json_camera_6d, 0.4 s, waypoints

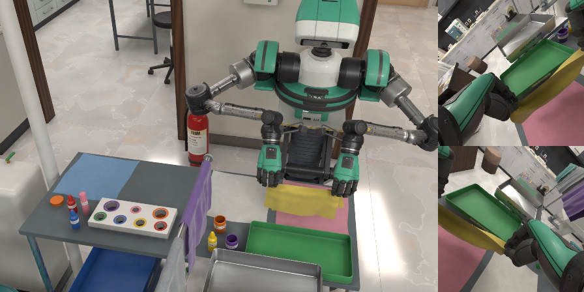R 182 128 1463, 3 81 59, -12 58 -80, 0, tips 15 35 123, 21 45 124, 5 42 123, -13 47 122, -28 49 109. L 381 153 1433, -4 81 59, 28 -56 78, 0, tips 17 -34 123, 21 -46 124, 5 -43 123, -13 -47 122, -28 -49 109. Base. Camera 1115, 1 -81 -59
{"right": {"position": [0.182, 0.128, 1.463], "rotation": [0.993, 0.046, -0.111, -0.117, 0.585, -0.803], "gripper": 0.000, "thumb": [0.015, 0.035, 0.123], "index": [0.021, 0.045, 0.124], "middle": [0.005, 0.042, 0.123], "ring": [-0.013, 0.047, 0.122], "little": [-0.028, 0.049, 0.109]}, "left": {"position": [0.381, 0.153, 1.433], "rotation": [-0.959, -0.196, 0.204, 0.280, -0.555, 0.783], "gripper": 0.000, "thumb": [0.017, -0.034, 0.123], "index": [0.021, -0.046, 0.124], "middle": [0.005, -0.043, 0.123], "ring": [-0.013, -0.047, 0.122], "little": [-0.028, -0.049, 0.109]}, "base": [0.000, 0.000, 0.000]}

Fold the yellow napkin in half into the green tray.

{"right": {"position": [0.180, 0.142, 1.447], "rotation": [0.993, 0.046, -0.111, -0.117, 0.584, -0.803], "gripper": 0.000, "thumb": [0.021, 0.074, 0.101], "index": [0.018, 0.024, 0.112], "middle": [0.005, 0.035, 0.118], "ring": [-0.013, 0.048, 0.121], "little": [-0.027, 0.050, 0.109]}, "left": {"position": [0.378, 0.167, 1.417], "rotation": [-0.959, -0.196, 0.204, 0.280, -0.555, 0.783], "gripper": 0.000, "thumb": [0.021, -0.074, 0.101], "index": [0.017, -0.023, 0.112], "middle": [0.005, -0.035, 0.118], "ring": [-0.013, -0.048, 0.122], "little": [-0.028, -0.049, 0.109]}, "base": [0.000, 0.000, 0.000]}
